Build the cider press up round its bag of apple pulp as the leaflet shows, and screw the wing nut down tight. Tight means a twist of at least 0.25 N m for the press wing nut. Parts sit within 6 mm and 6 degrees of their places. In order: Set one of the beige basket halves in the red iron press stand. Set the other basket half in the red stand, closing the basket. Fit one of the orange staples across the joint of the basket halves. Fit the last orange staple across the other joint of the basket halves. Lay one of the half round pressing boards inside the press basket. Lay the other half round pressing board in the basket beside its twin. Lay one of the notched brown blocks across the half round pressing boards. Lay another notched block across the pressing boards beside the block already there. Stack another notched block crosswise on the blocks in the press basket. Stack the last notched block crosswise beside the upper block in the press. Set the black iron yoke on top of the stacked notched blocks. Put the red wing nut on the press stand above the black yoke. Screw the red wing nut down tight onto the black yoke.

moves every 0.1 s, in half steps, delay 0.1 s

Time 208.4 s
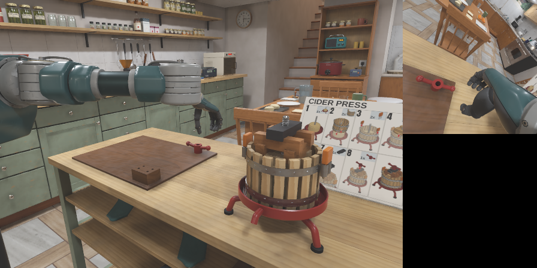C517 R502572508500600500577500564050t515515624i521579625m504580625r487580621l472581609e488515408

R464544575503472500500e498514564
R474538552502480499500e497512542
R485528526502488499500e498508527
R494514509
hold
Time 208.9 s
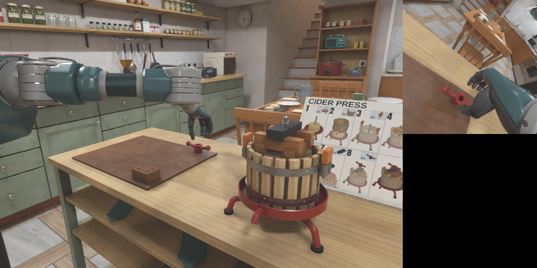C517 R494583525500600500561500579050t515515624i521579625m504580625r487580621l472581609e488518422

R497500500
hold
hold
R498504497
R497512492
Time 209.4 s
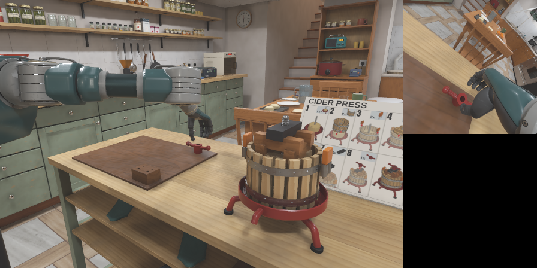C517 R494584525500600500561500580050t515515624i521579625m504580625r487580621l472581609e488519423

R496524491
R497534492t500502500i500498500m500498500r500498500l500498500
R496538495t500505500m500499500
R498534497t500501500m500498500l500499500
R498524497
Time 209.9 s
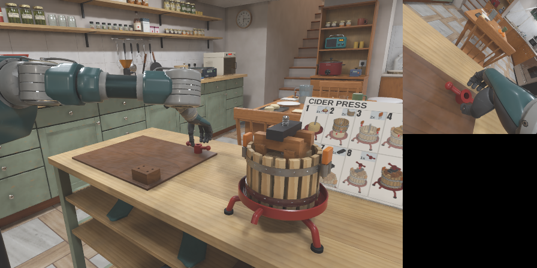C517 R494591524500600500561500579046t515517624i521578625m504578625r487578621l472580609e487520423

R499514498500502497500
hold
hold
hold
Rt500504500i500495500m500496500r500495500l500496500
hold
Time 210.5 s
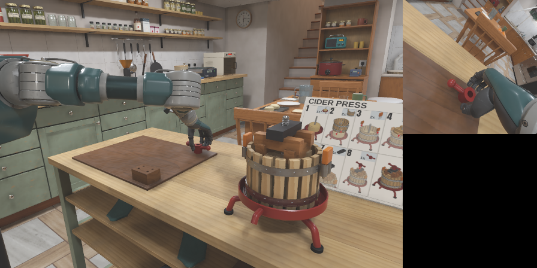C517 R494594524501600500561499579046t515516624i521577625m504577625r487578621l472580609e487522424

Rt500504500i500495500m500496500r500495500l500496500
Rt500504500i500495500m500496500r500495500l500496500
Rt500504500i500495500m500496500r500495500l500496500
Rt500504500i500495500m500496500r500495500l500496500
Rt500499500i500495500m500496500r500495500l500495500
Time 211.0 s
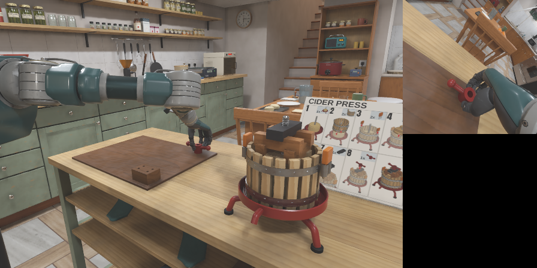C517 R494594524501600500561499579033t515522624i521569626m504571625r487569621l472573609e487522424

Ri500499500m500496500r500495500l500495500
Rm500496500r500495500l500495500
Rt500501500i500498499m499500500l500494500
Rt500509498i499493498m500499499
Rt501517496i499489497m500497498
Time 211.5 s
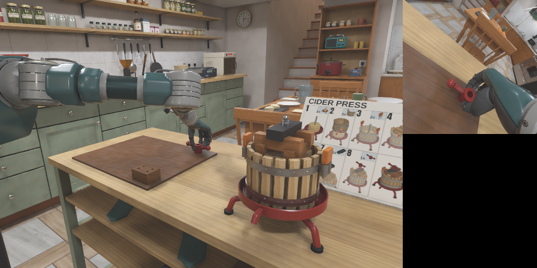C517 R494594524501600500561499579031t515521624i521568626m504567625r487562621l472565610e487522424

Rt502522494i499487496m500494498
hold
R499486498t501520495i500486496r500499500
R499466496
R504442485501498502500
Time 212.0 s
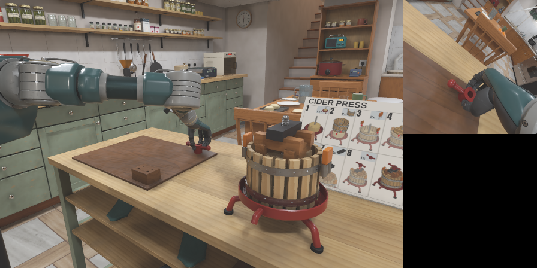C517 R494594524501600500561500579027t515524624i521566625m504567625r487561621l473563609e487521423

R512424463500494500500m501494498
R526424438500492500500
R534432419500490500500
R540444407500488500500r500497499
R539446405500488500500
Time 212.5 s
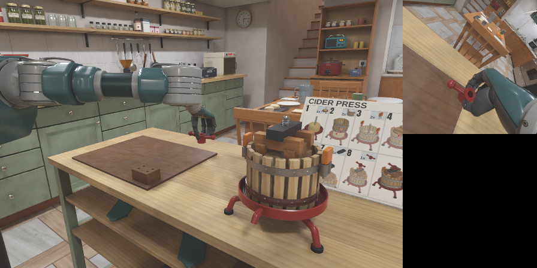C517 R499578512501600500557500582027t515524624i522566625m504567625r487561622l473563609e488517409

R541446404500488500500
R539444405498488501500
R541446404498488501500e475496416
R539446405500488500500e472502423
R541446404500490500500e470506430
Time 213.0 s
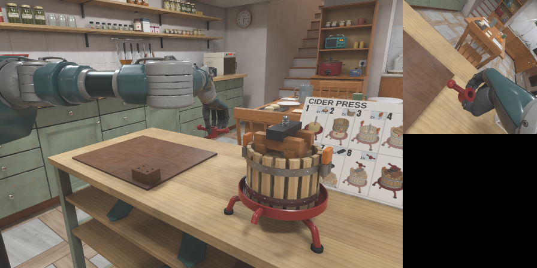C517 R511565488500600500548500588027t515524624i522566625m504567625r487560621l473563609e483513384

R541446404498488501500
R541446404498488501500
R541446404500488500500
R541446404500488500500t503520495m500494498
R539446405500488500500
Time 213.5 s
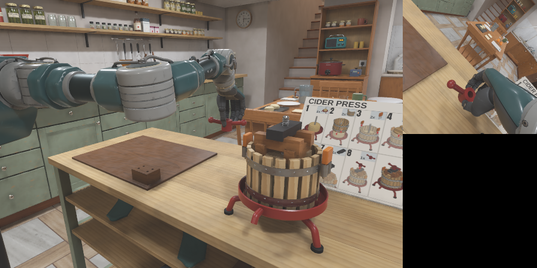C517 R522552464500600500539500592027t515524624i522566625m504567625r487560621l473563609e475514368

R540446407497488500500e486512481
R542446406497490500500
R542446406498490501500
R539448405500488500500
R539446405499488498500
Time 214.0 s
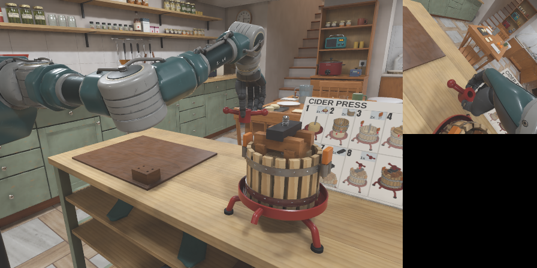C517 R533539439500600500530500596027t516524624i522566625m504566625r487560621l473563609e471516363

R540446407499488498500
R541446409497488500500
R541446409497488500500
R537454417497490500500
R528470431498492501500
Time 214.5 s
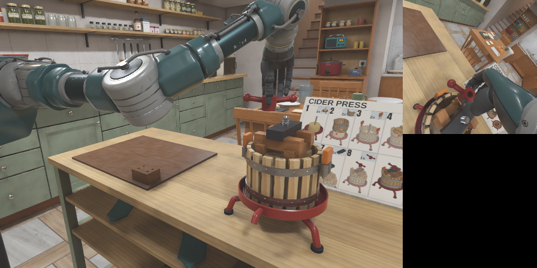C517 R545525415501600500519500598027t516524624i522566625m504566625r487560621l473563609e473513367

R518490454498494501500
R508504477
R501508494
hold
hold
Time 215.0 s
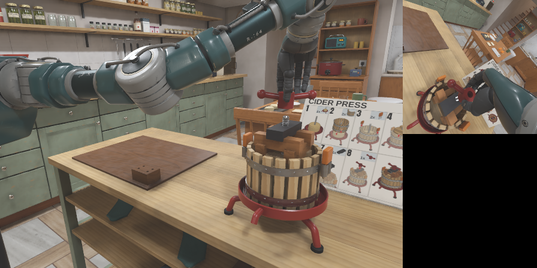C517 R550523403500600500514500599027t516524624i522566625m504566625r487560621l473563609e477510372

hold
hold
hold
R494498502t501520494i498487496
hold
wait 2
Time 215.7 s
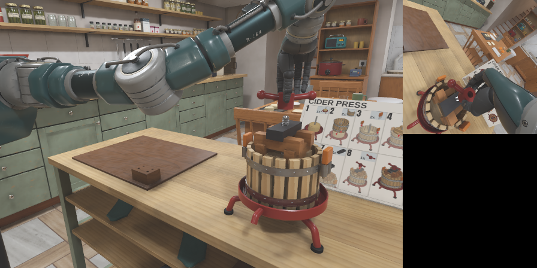C517 R550523404500600499515501599027t516524624i521566625m504566625r487559621l473563609e476510372

R496502501
R496506501500502497500
R497512502
R498514501502504496500
R500516503
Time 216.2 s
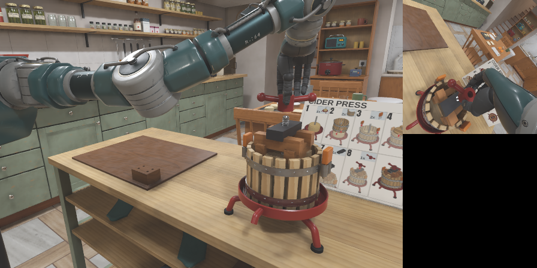C517 R550525404501600499516501599027t516524624i521566625m504566625r487559621l473563609e476511370

R497514502t500520494r501499500
R497510502
R496506501
hold
hold
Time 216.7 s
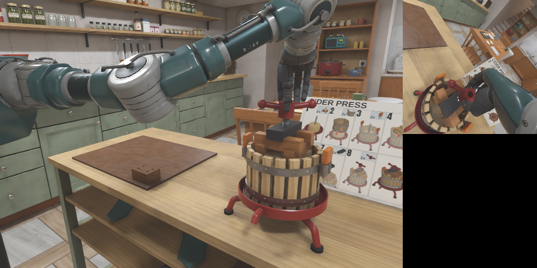C517 R550529404502600500517499599027t515525624i521566625m504567625r488560621l473563609e474513368

R496500501500506500500
R497500502500514500500
R497500502500522500500
R497500500500530500500
R497500500500536500500
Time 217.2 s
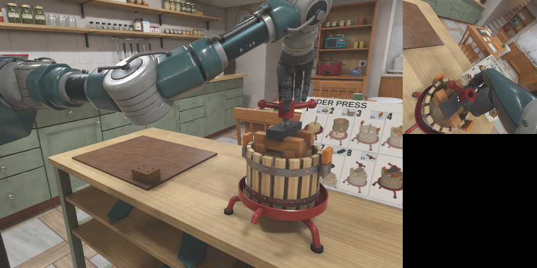C517 R550529404502600500525499597027t514525624i521566625m504567625r488560622l473563609e473513366

R497500500500536500500
R497500500500536500500
R498500501501536502500
R497500500501536502500
R497500500500536500500t502519495r500497499
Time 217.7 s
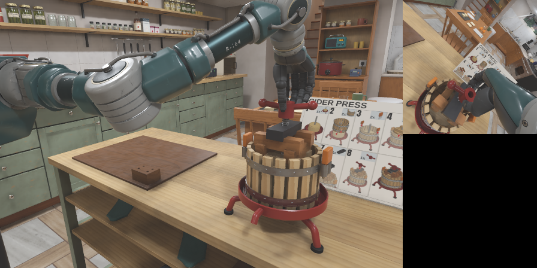C517 R550529404502600500554499584027t514525624i521566625m504567625r488561622l473563609e468515359

R497500500500536500500
R497500500500536500500e492504489
R497500500500532500500
R497502500500526500500t502514497i500490498m500495499r500498499
R497502500500516500500t501505499i500497499m500498499r500499500
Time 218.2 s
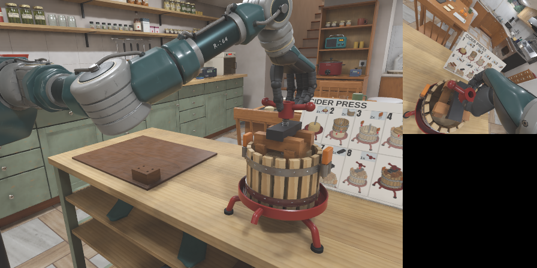C517 R550529405502600499577499564027t514525624i521566625m504567625r488560621l473563609e464515355

Rt500499500i500501500m500501500r500501500l500501500
Rt500499500i500501500m500501500r500501500l500502500
Rt500498500i500501500m500502500r500502500l500503500
Rt500498500i500502500m500502500r500502500l500503500
Rt500495500i499507500m500506500r500506500l500507500
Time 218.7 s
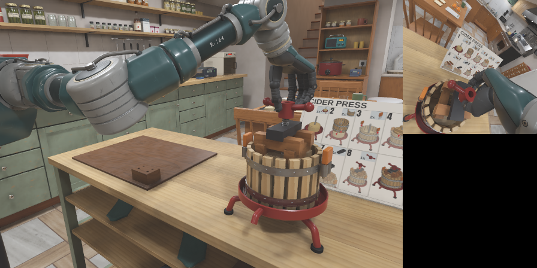C517 R550529404502600499581499558031t515523624i521568626m504569625r488562622l473565609e463514355

Rt500494500i499510499m500508500r500511500l500512500
Ri500507500r500511500l500512500
Rr500509500
R498494501
R496478501500502500500i500499500
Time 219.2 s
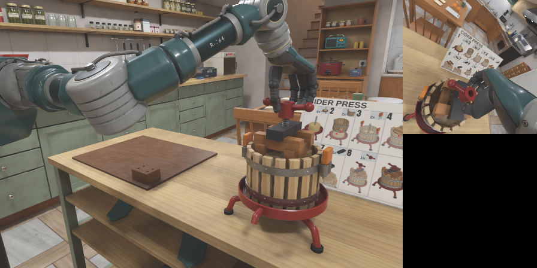C517 R550529404501600499581499558046t514517624i521578626m504577625r488576622l473579610e463514354

R493460500500502503500
R484446495495508506500
R473444488493512510500
R460456480490520517500
R451470475490524523500
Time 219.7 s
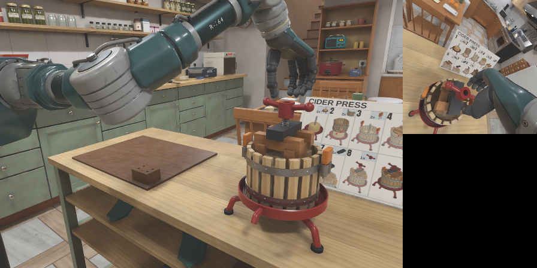C517 R547520402497600497584504554046t514516624i521577626m504578625r488578622l473580610e465510356

R447480473486526525500
R446484471488526527500
R448484471490526527500e489462496
R452484473494524525500e480452490
R464488479493518518500e478454491
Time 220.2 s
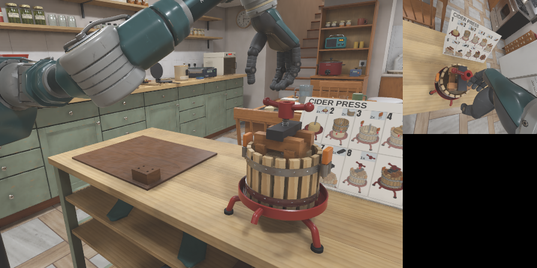C517 R534514395474596491591528532046t514516624i521577626m504578625r488578622l473580610e462502355

R475492486496512511500e488470497
R486496495498506507500e497486502
hold
hold
hold
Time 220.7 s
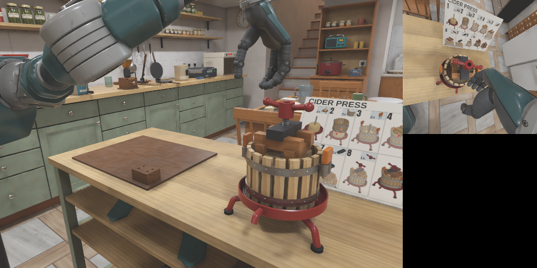C517 R528512391464593491590537522046t514516624i521577626m504578625r488578622l473580610e459495353

hold
hold
R500500503
hold
R500500503
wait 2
Rt505502501i500504500
Rt530517499i501519499m500512502r500505501l500501500
Rt550539486i503540492m500539500r499517500l497509498
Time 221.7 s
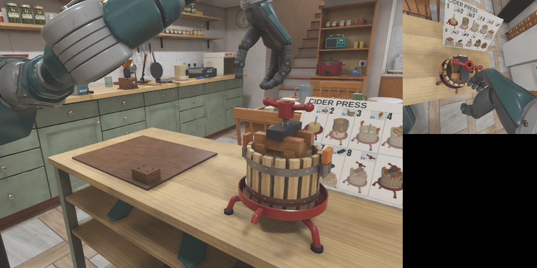C517 R528512391464593491590537522047t516516624i521578626m504578625r488578622l473580610e459495353

Rt547558468i505555475m501559488r496547491l492523492
Rt517565456m501556476r496551483l490532484
Rt488552463i503522483m501534478r496542477l492528483
Rt487527479i501509491l495519485
Rt494508493i501503497m500503497
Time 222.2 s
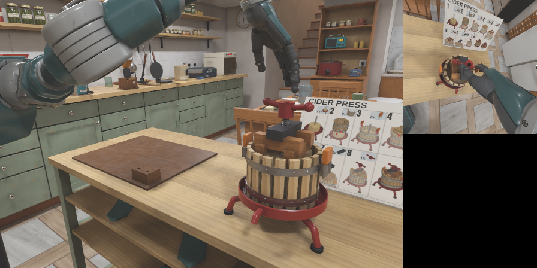C517 R528512391464593491590537522035t567593581i526639602m504648607r483635607l463613595e459495353

Rt499496506i501493507m500481514r500493507l499502498
Rt493488514i502485514m500424519r503451522l502477514
Rt483483517i502474519m501395482r506406500l511434511
Rt476482512m501420444r507410452l517421476
Rt481489505m501468445r506451442l512447454
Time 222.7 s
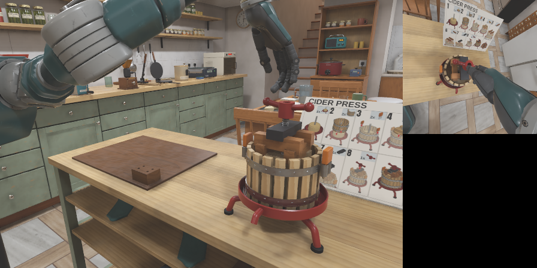C517 R528512391464593491590538522000t551590589i529626613m504572620r484586620l465590604e459495353

Rt490495502i500492504l508484460
Rt498497501r500500491
Rm500500498r500501494l501501495
R496512505t500498500r500501496l500501498e499498498
R494534509t500499500e487494490
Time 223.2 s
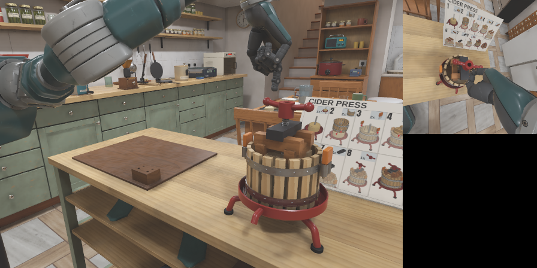C517 R528512391464593491590537522000t533579595i529610622m505540565r490537561l478537556e459495353

R492550516e485502486
R490554523
R494542535
R501522544
R514506552
